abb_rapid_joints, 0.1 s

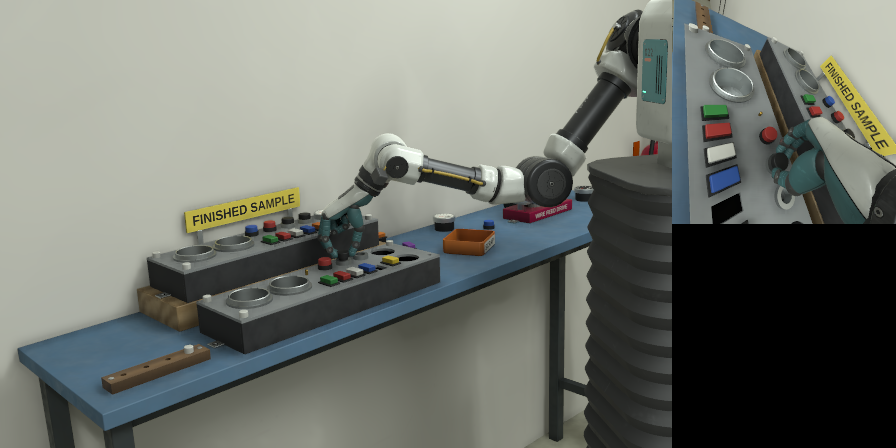R joints 34 -5 74 -12 -71 12, 621 -209 90, 0 0 -100, 98 -18 0, 19, tips 15 30 124, 23 64 125, 7 64 125, -10 43 56, -22 41 51. Torso joints 442. Base. Camera 756 1326 535, -8 -97 -24, -99 10 -6
MoveAbsJ [33.6,-5.0,74.0,-11.6,-71.3,11.6], vmax, fine, tool0;
g_MoveTo 19.2;
Set_thumb [15.0,29.8,124.1];
Set_index [23.3,64.0,124.9];
Set_middle [6.6,64.1,125.2];
Set_ring [-10.3,43.1,55.7];
Set_little [-21.8,41.4,50.6];
Set_torso [441.9];
Set_base [0.0,0.0,0.0];

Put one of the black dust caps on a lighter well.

MoveAbsJ [33.4,-4.9,73.4,-11.6,-70.6,11.8], vmax, fine, tool0;
g_MoveTo 4.3;
Set_thumb [16.0,49.2,117.9];
Set_index [21.8,54.2,121.9];
Set_middle [6.0,52.4,120.3];
Set_ring [-10.7,42.6,56.2];
Set_little [-21.0,40.7,51.1];
Set_base [0.1,0.0,0.0];
